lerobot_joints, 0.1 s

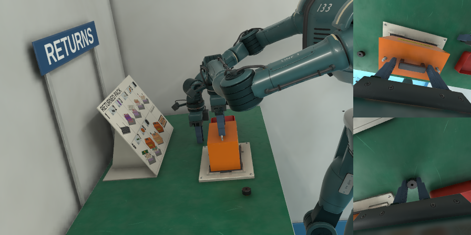R joints 66 43 -91 76 -104 69 -140, 510 -280 16, 1 -1 -100, -8 -100 1, 24. L joints 72 -1 -85 80 72 -91 80, 414 -92 131, 0 -1 -100, -1 -100 1, 80. Torso joints 457. Base. Camera 366 1053 593, 16 -93 -34, -98 -11 -15
{"right_j1.pos": 66.3, "right_j2.pos": 42.7, "right_j3.pos": -91.1, "right_j4.pos": 75.6, "right_j5.pos": -103.7, "right_j6.pos": 69.2, "right_j7.pos": -139.9, "right_grip.pos": 22, "left_j1.pos": 71.8, "left_j2.pos": -1.1, "left_j3.pos": -85.3, "left_j4.pos": 80.1, "left_j5.pos": 71.5, "left_j6.pos": -91.1, "left_j7.pos": 79.6, "left_grip.pos": 73, "t1.pos": 457.0, "forward.pos": 0.0, "left.pos": 0.0, "turn_left.pos": 0.0}

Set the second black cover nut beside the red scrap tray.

{"right_j1.pos": 66.3, "right_j2.pos": 42.7, "right_j3.pos": -91.1, "right_j4.pos": 75.6, "right_j5.pos": -103.7, "right_j6.pos": 69.1, "right_j7.pos": -139.9, "right_grip.pos": 37, "left_j1.pos": 71.9, "left_j2.pos": -1.1, "left_j3.pos": -85.3, "left_j4.pos": 80.1, "left_j5.pos": 71.6, "left_j6.pos": -91.1, "left_j7.pos": 79.6, "left_grip.pos": 48, "t1.pos": 457.0, "forward.pos": 0.0, "left.pos": 0.0, "turn_left.pos": 0.0}
